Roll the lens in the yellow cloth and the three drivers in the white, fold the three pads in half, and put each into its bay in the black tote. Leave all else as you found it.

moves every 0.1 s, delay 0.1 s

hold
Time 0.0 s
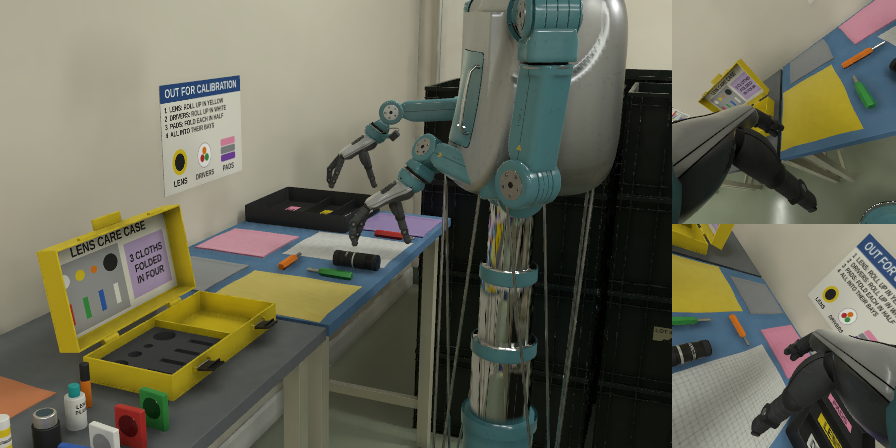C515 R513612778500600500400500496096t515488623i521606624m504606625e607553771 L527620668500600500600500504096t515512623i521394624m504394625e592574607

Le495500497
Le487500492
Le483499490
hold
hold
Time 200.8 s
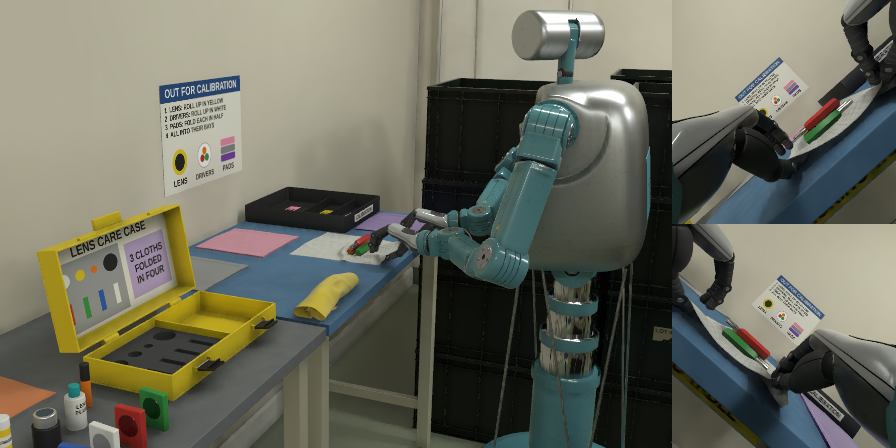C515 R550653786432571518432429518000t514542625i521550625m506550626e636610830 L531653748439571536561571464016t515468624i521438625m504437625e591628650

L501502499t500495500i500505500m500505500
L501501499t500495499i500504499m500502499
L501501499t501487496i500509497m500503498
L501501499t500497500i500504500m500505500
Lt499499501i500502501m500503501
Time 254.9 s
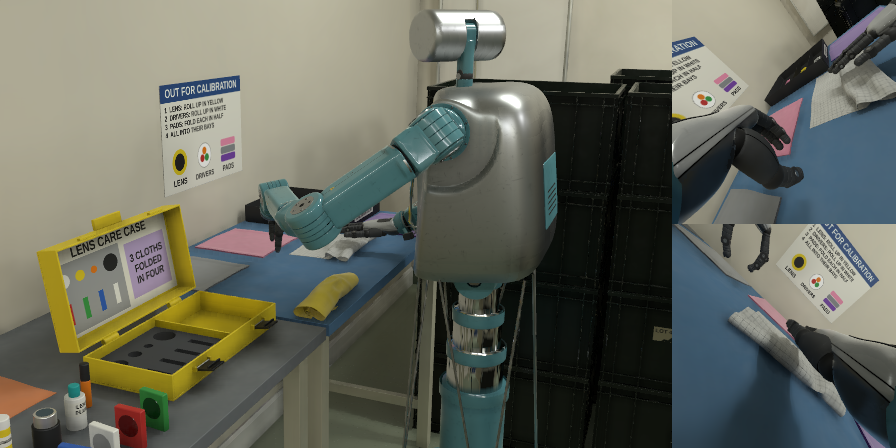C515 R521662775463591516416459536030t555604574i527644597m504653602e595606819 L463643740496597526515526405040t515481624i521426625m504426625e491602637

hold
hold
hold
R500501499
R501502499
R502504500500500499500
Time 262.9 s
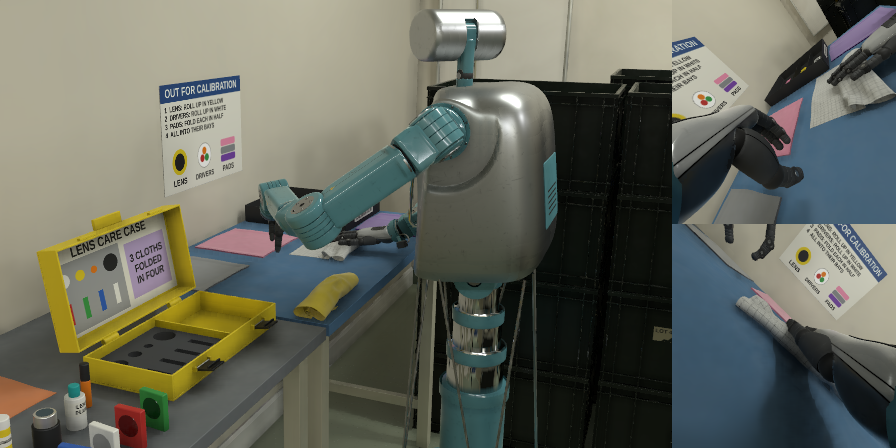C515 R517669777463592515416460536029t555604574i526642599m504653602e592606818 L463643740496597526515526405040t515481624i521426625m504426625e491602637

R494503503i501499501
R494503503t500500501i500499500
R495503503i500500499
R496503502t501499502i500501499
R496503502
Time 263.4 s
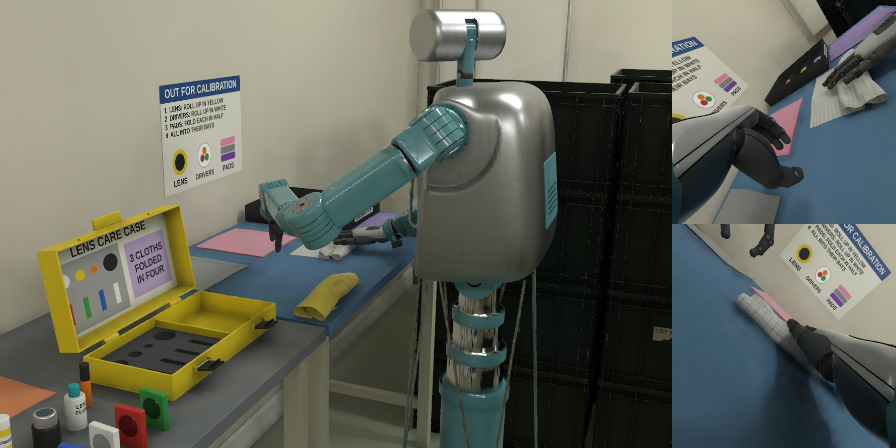C515 R514669778463592515416460536027t555605573i527640600m504653602e590606818 L463643740496597526515526405040t515481624i521426625m504426625e491602637

R497502502i500502498
R498502502t497499503i499502498
R499503502t497499503
Rt501498503
hold
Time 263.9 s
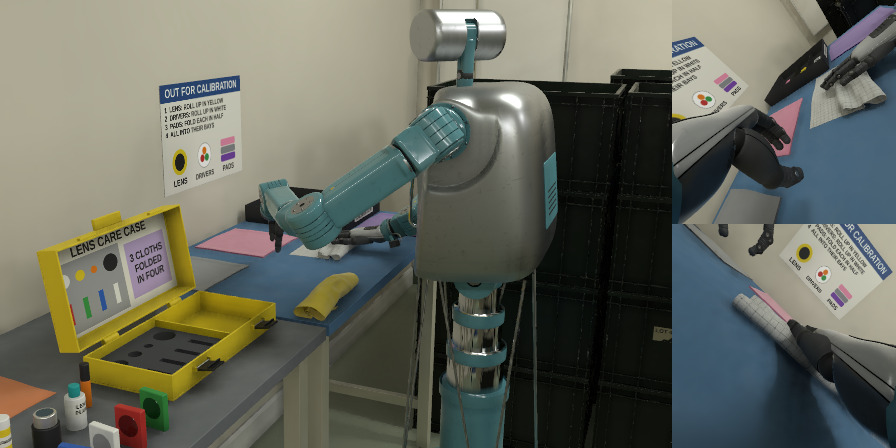C515 R512669779463592515416460536029t553605574i527643597m504653602e590606818 L464643740496597526515526405040t515481624i521426625m504426625e491602637

Rt503497502
R500503501t502498502
hold
R500503500
Rt503497503
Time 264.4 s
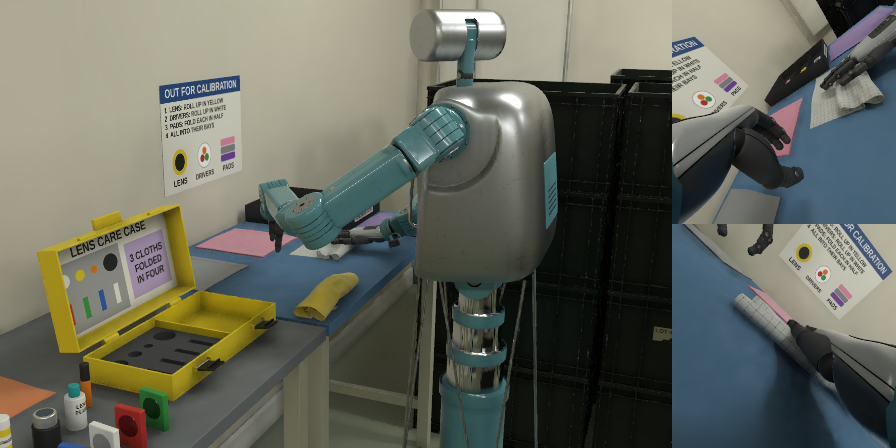C515 R512669779463592515416460536029t554605574i526644597m504653602e590606818 L464643740496597526515526405040t515481624i521426625m504426625e491602637

hold
Rt503497503
hold
Rt504497502
hold
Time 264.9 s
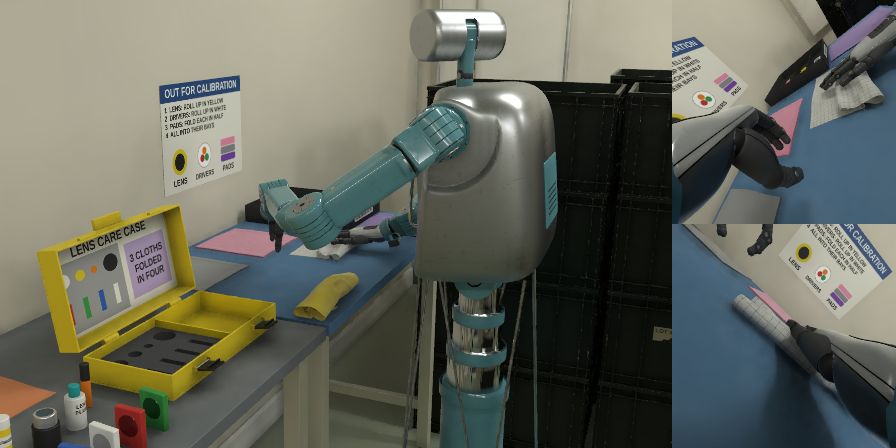C515 R512669779463592515416460536030t555604575i526644597m504653602e590606818 L464643740496597526515526405040t515481624i521426625m504426625e491602637

hold
hold
Rt502498502
hold
hold
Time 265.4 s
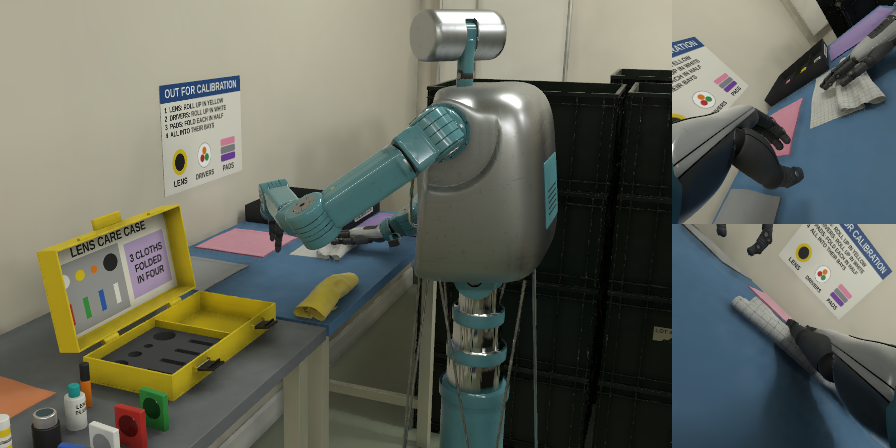C515 R512669779463592515416460536030t556604574i526644597m504653602e590606818 L464643740496597526515526405040t515481624i521426625m504426625e491602637

hold
Rt501498502
hold
Rt501499502
hold
hold
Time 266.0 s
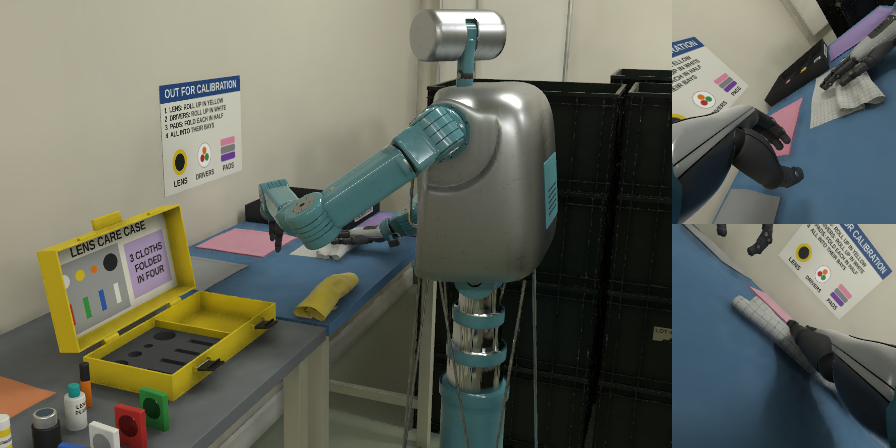C515 R512669779463592515416460536030t554604574i526644597m504653602e590606818 L464643740496597526515526405040t515481624i521426625m504426625e491602637

Rt503497502
hold
hold
Rt502498502
Rt505497502
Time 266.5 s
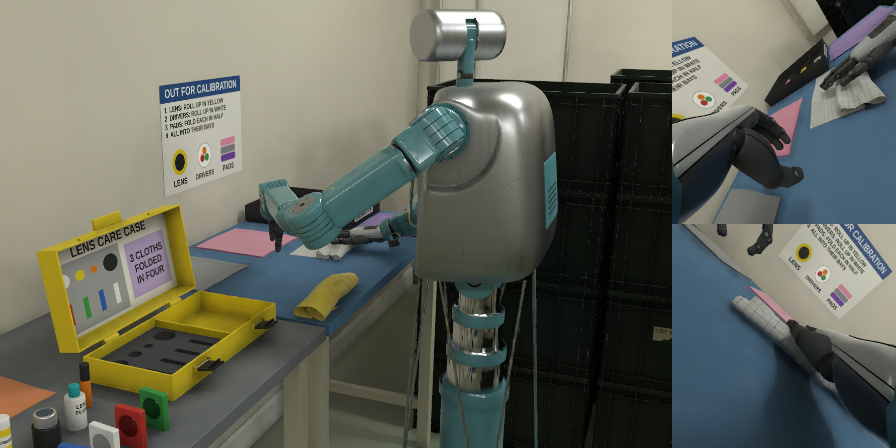C515 R512669779463592515416460536030t555604574i526644597m504653602e590606818 L464643740496597526515526405040t515481624i521426625m504426625e491602637

R499503500
R498503501
R497503502t504497502
R496503502t502498502
R495503502t502498502
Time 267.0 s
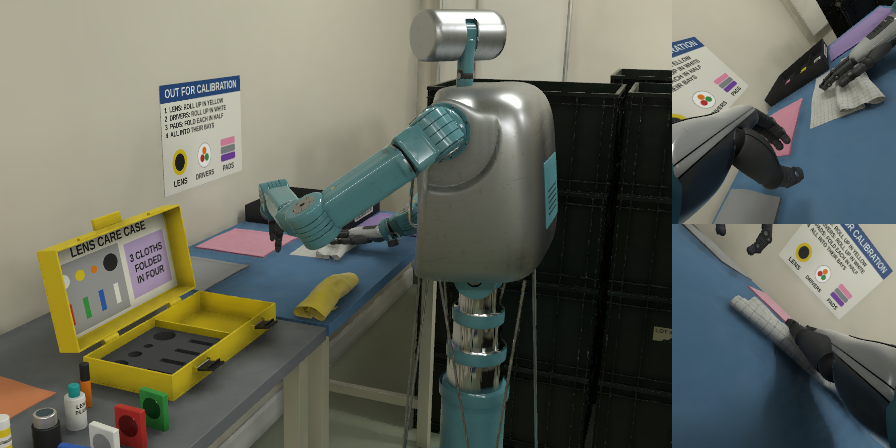C515 R511669780463592515416460536031t557603574i526644597m504653602e590606818 L464643740496597526515526405040t515481624i521426625m504426625e491602637

R494503502500500498500t500498502
R493503502t502498502
R493503503t500499501
R493503504501500498500t500499501
R493502504t497500501
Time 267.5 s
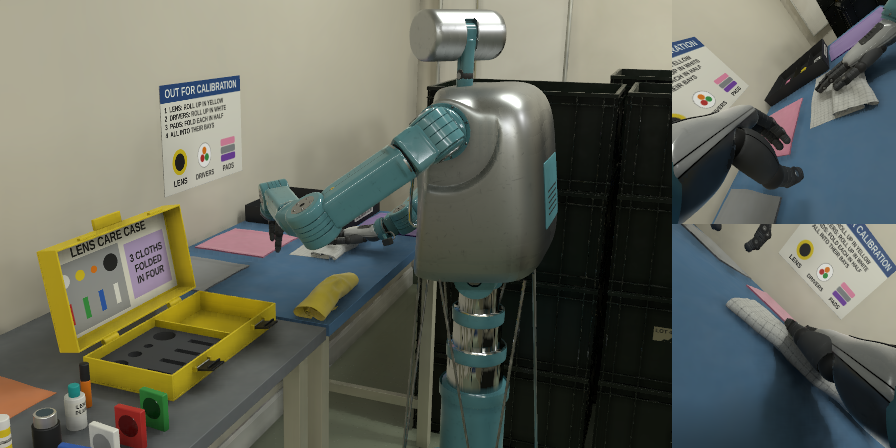C515 R508669781464592514415461537031t558602575i526644597m504653602e588605818 L463643740496597526515526405040t515481624i521426625m504426625e491602637

R494502503
R492501503500500499500t497502500
R492501503t497502500e493497501
R493501504t498502500
R494501504
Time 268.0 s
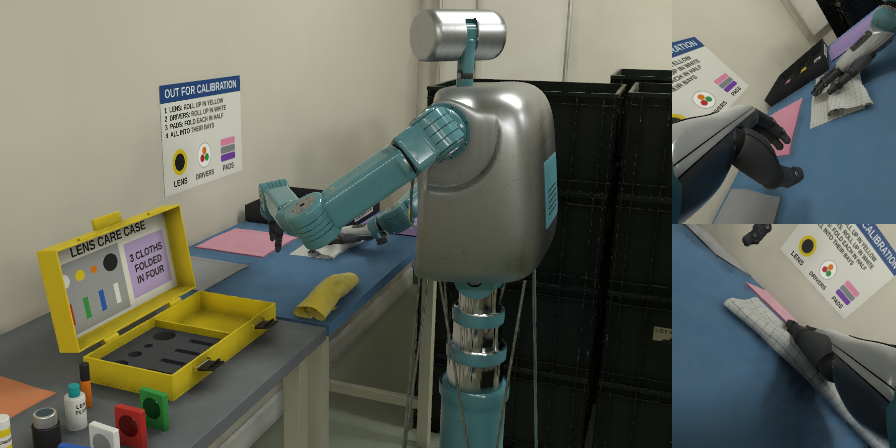C515 R504669782466593514415463537030t555603575i526644597m504653602e585605818 L464643740496597526515526405040t515481624i521426625m504426625e491602637

R494501503500500499500t500500499
R494501502
R495501502
R496500502
R497500502
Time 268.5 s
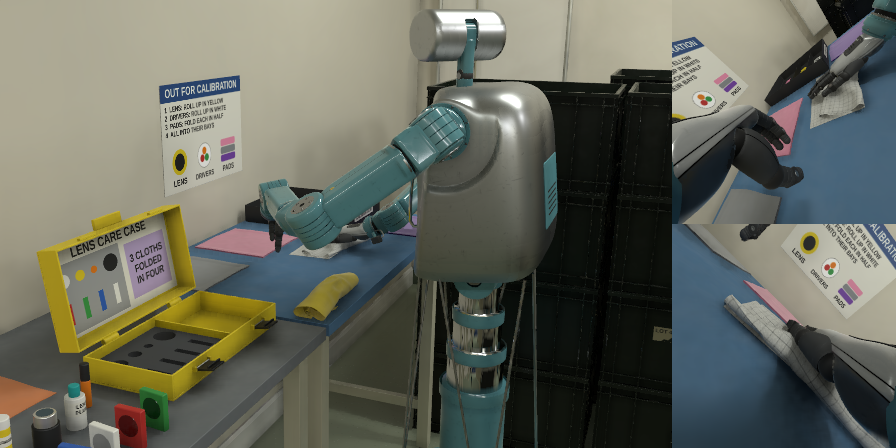C515 R501669784467593514414464537030t554604574i526644597m504653602e584604818 L463643740496597526515526405040t515481624i521426625m504426625e491602637

Rt499500500
Rt498501500
Rt496501500
Rt496501500
hold
Rt497501500
R500498500500500499500
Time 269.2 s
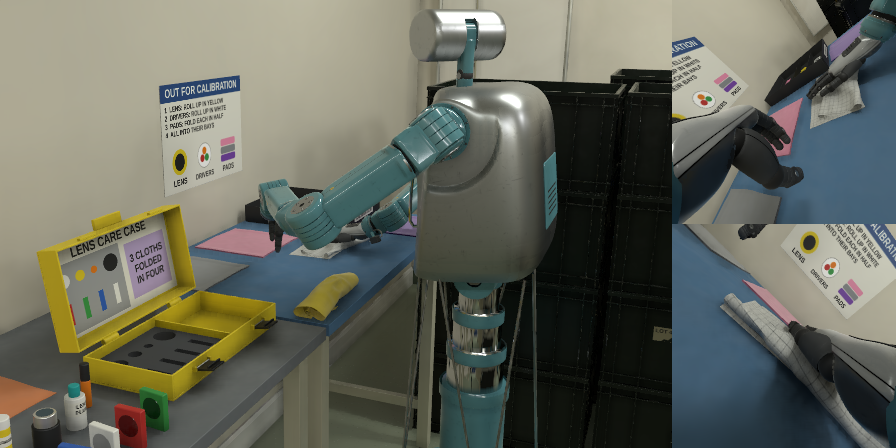C515 R501669784467593514414464536029t550605574i526644597m504653602e583604818 L463643740496597526515526405040t515481624i521426625m504426625e491602637

R500495500
R499491500499500499500t501500501
R500489500t504499501
R501488500499500498500t505499500
R500488500t505499500
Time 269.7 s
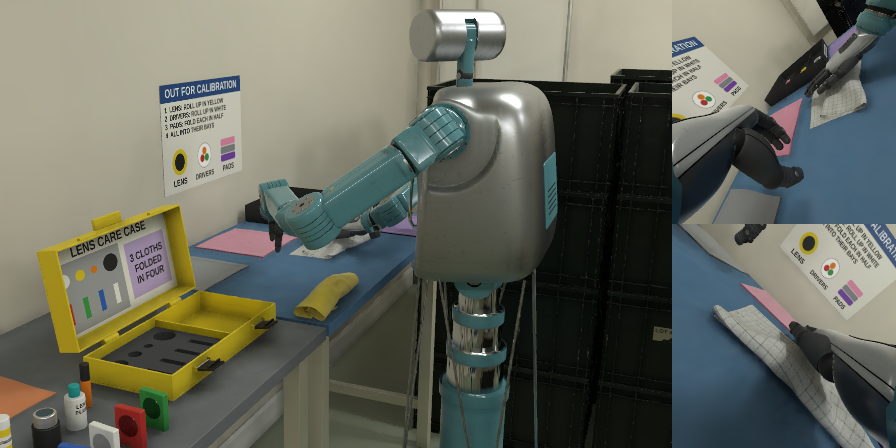C515 R501666784468594513414465537028t550605575i526644597m504653602e584602819 L463643740496597526515526405040t515481624i521426625m504426625e491602637

R500488499499500498500
R502488499499500497500
R504487499499500496500t498501500e497490506
R505487498498500495500t496501500
R506487497498500495500
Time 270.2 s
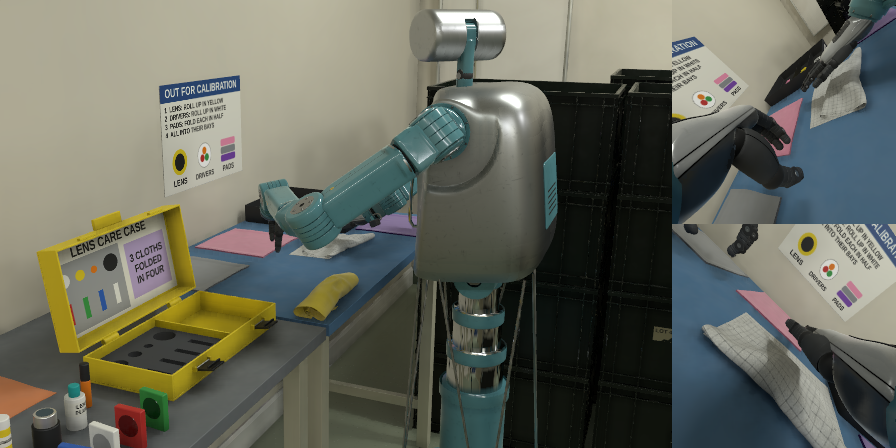C515 R502659784473595512412470537030t556604574i526644597m504653602e583599822 L463643740496597526515526405040t515481624i521426625m504426625e491602637

R507487497498500495500t501500500
R507488497498500495500t503499500
R506489498498500496500
R505491498499500496500
R505494498499500497500
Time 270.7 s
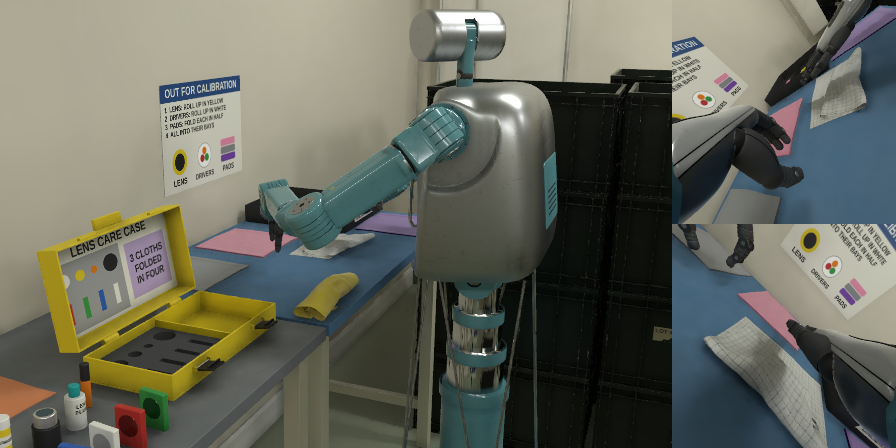C515 R506653782481598508410479538029t555604574i526644597m504653602e583595824 L463643740496597526515526405040t515481624i521426625m504426625e491602637

R503497498
R501499500
hold
hold
R503498503500501499500
R506496507500502499500
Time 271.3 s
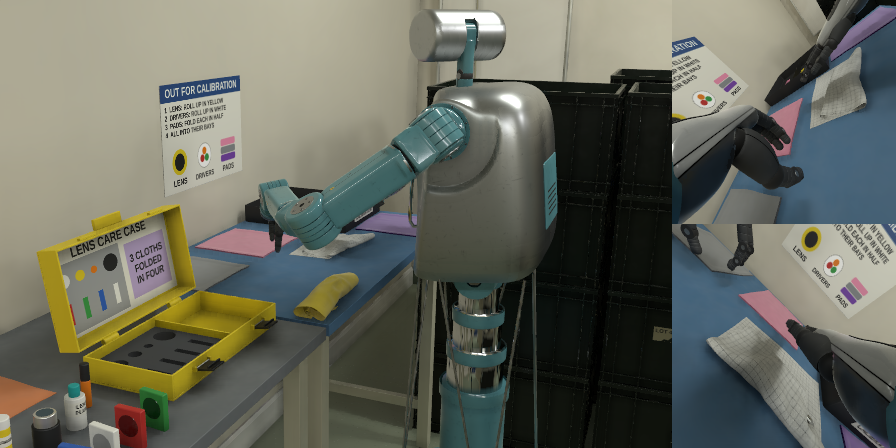C515 R507651781484598507409482538030t555604574i526644597m504653602e583594825 L463643740496597526515526405040t515481624i521426625m504426625e491602637

R508495511499502499500
R510495513499503499500
R511493515499503499500
R513493516499503498500
R513492517500503498500
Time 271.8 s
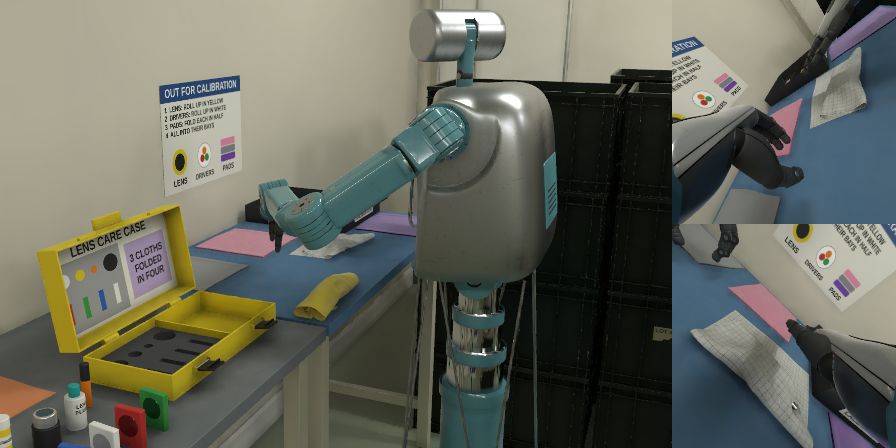C515 R512648787486599506411484543030t555604574i526644597m504653602e589590828 L463643740496597526515526405040t515481624i521426625m504426625e491602637

R513492517500504498500
R513492517499504498500e514484507
R513493515499503499500
R511494514499503499500
R510494512499503498500
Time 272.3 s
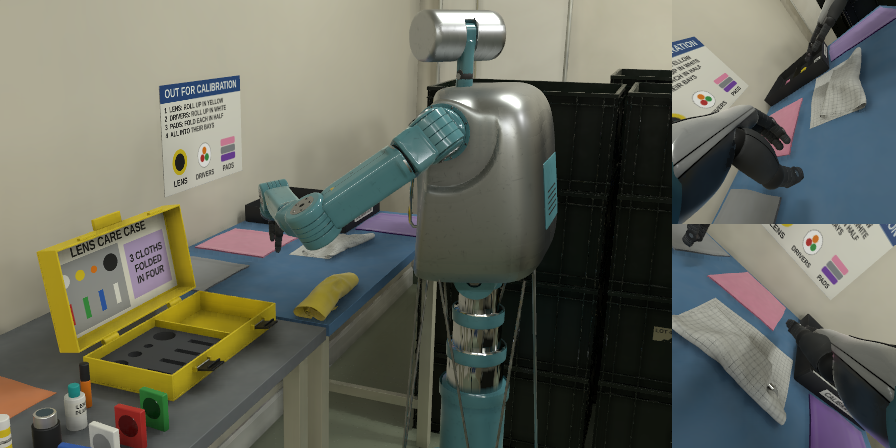C515 R519644796489599506413487548030t555604574i526644597m504653602e597582831 L463643740496597526515526405040t515481624i521426625m504426625e491602637

R507495510
R505497507500501499500
R503499504500501500500
hold
hold
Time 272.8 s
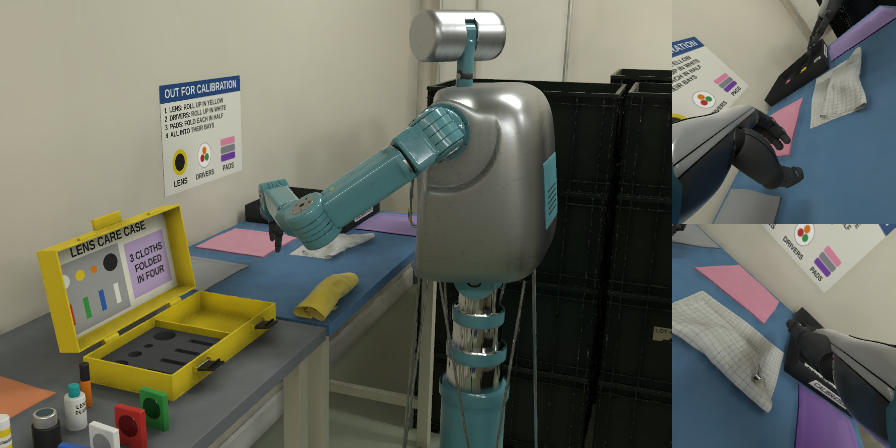C515 R523642801491599505415489551030t555604574i526644597m504653602e602579832 L463643740496597526515526405040t515481624i521426625m504426625e491602637

hold
Rt511492504i499495506m500498502
Rt523468520i498487513m500487511
Rt514438538i496473522m500471519
Rt481415545i496473519m500469517
Rt442413531m500472511
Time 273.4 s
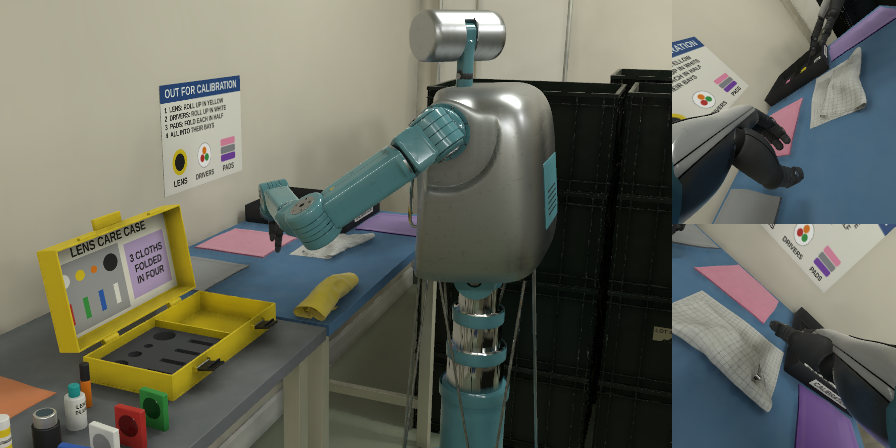C515 R523642801491599505415489551044t576576593i524630610m504639614e602579832 L463643740496597526515526405040t515481624i521426625m504426625e491602637

Ri498486506m500482505
Rt470472500i499492503m500488502
Rt489488497i500495502
Rt494495498
hold
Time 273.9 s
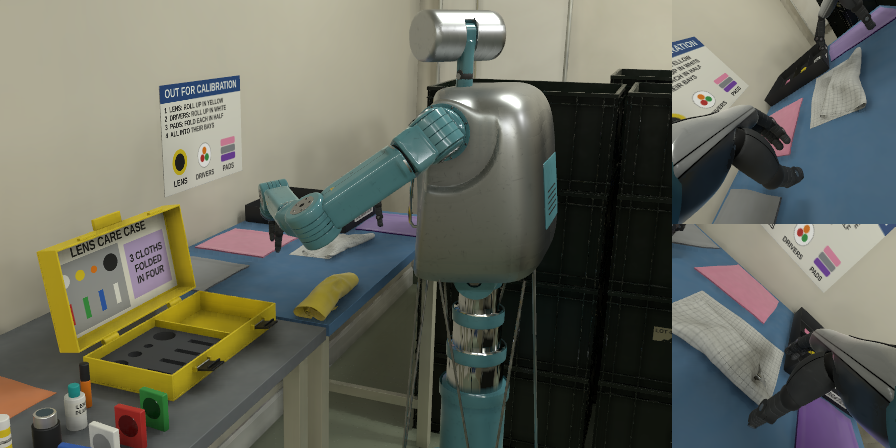C515 R523642801491599505415489551096t521491624i521606623m505608625e602579832 L463643740496597526515526405040t515481624i521426625m504426625e491602637

hold
hold
R501500501t499502501i500497501m500497500
R501500501500501499500t499503501m500495500
R501501501499502499500i500497501
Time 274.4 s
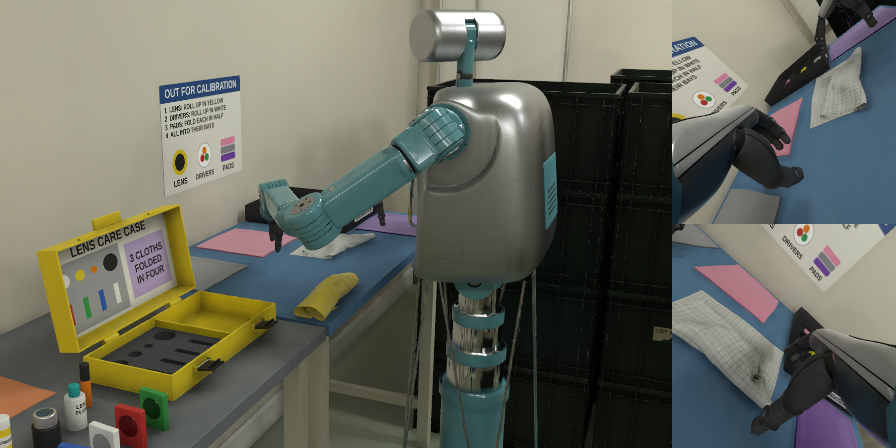C515 R523642801491599505415489552096t515489623i521605624m505605625e602579832 L463643740496597526515526405040t515481624i521426625m504426625e491602637

R501502501499502499500t500505501i500496501
R502502502499502499500t500505501i500496501
R502502502499502499500t500508502i500494502m500497501
R502503502499502498500t500504500i500496500m499494500
R502503502500502498500t500502500i500499500m499498500
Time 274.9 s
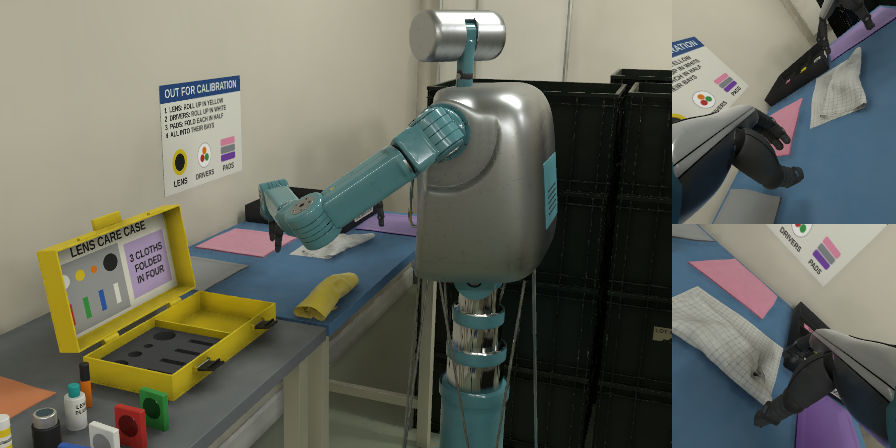C515 R524643802493600504417492555088t515497625i521598626m505601625e602579832 L463643740496597526515526405040t515481624i521426625m504426625e491602637

R501503502500502499500t500498499i500502499m500499500
R501503501499502499500t500502499i500497499m500495500
R502503501499502499500t500503500i500496500m500495500
R502503501499501499500t500504500i500494500m500493500
R501503501499501499500t500505500i500495500m500495500
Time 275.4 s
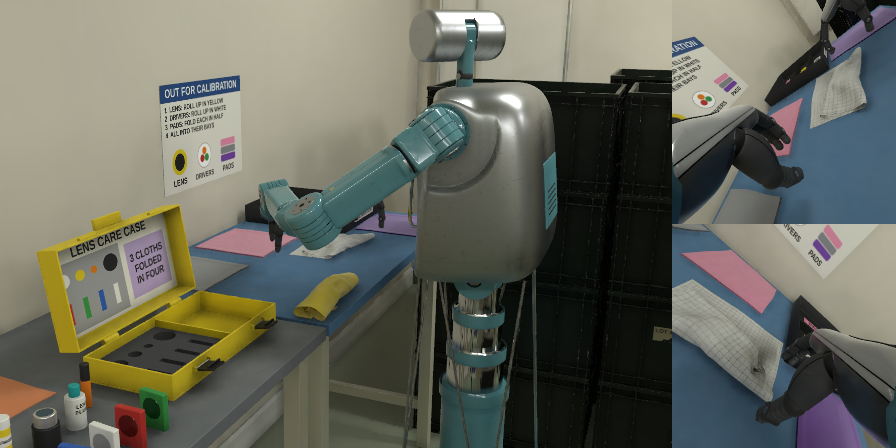C515 R525645802496600503419495558080t515500624i521594625m504594625e602579832 L463643740496597526515526405040t515481624i521426625m504426625e491602637

R500503501499501499500m500495500
R500503501t500504500i500496500m500495500
R501504500500501499500t500504500i500495500m500495500
R501505500500501499500t500504500i500495500m500495500
R501505500499501499500t500506500i500495500m500495500
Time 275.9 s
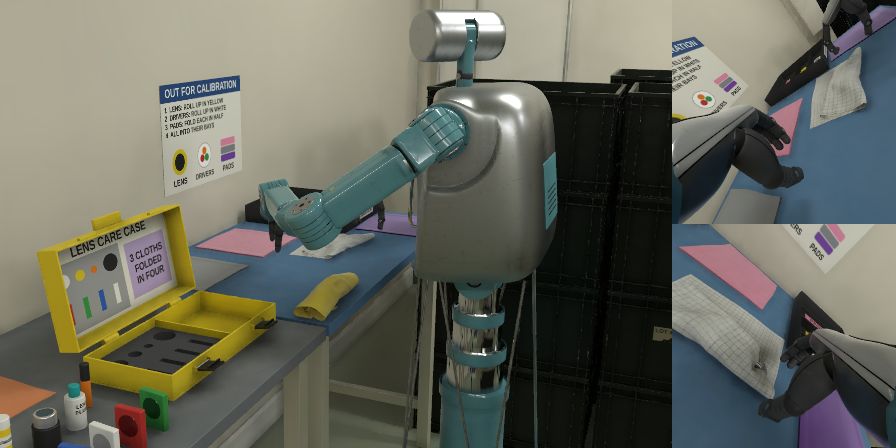C515 R525647803498600502420497559066t515506625i521587625m504586625e602580832 L463643740496597526515526405040t515481624i521426625m504426625e491602637

R501505501t500504500i500495500m500495500
R500505501t500506500i500495500m500495500
R500506500499500499500i500495500m500495500
R501506500t500506500i500495500m500495500
R501505500i500495500m500495500
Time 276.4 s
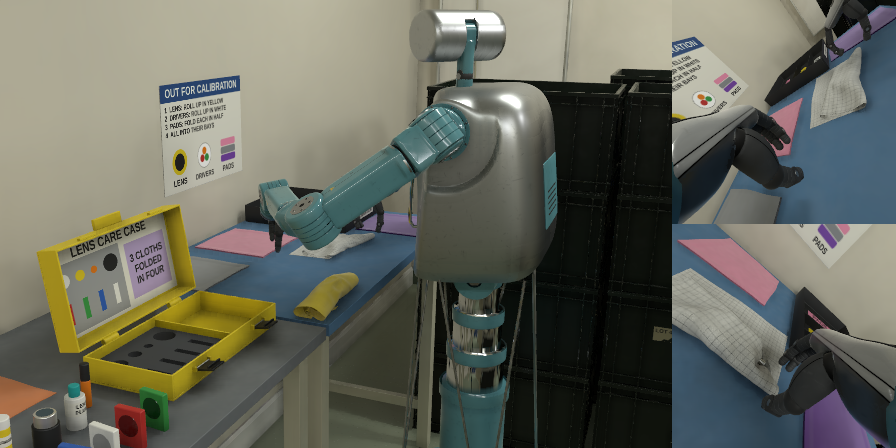C515 R526650803499600500420499560051t515513624i521579625m504579625e601581832 L463643740496597526515526405040t515481624i521426625m504426625e491602637

R500504500t500504500i500495500m500495500
R500503500500501499500t500504500i500496500
R500502500t500504500i500497500
R500501500500500500500t500501500
Rt500505499i500496499m500498499
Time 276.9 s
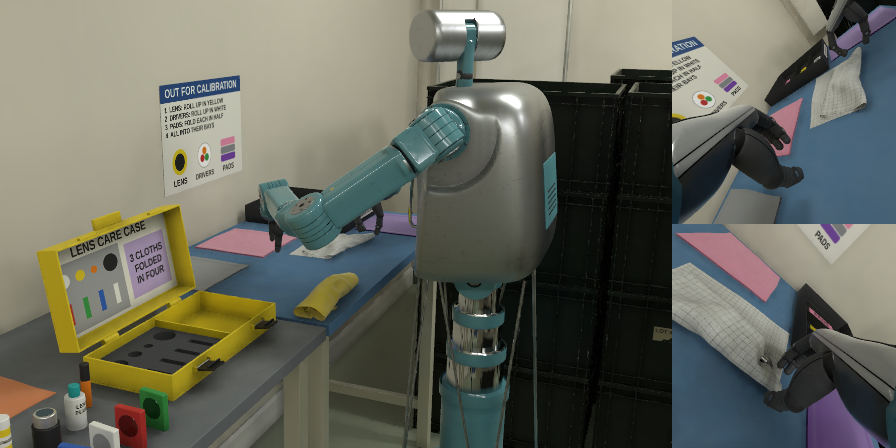C515 R526651803500600500420500561039t515519625i521573625m504573625e601581832 L463643740496597526515526405040t515481624i521426625m504426625e491602637

Rt500501500i500499500m500499500
Rt500505500i500497500m500498500
Rt500500501i500502500m500501500
R499502501m500501500
R499504500t500498500i500502500
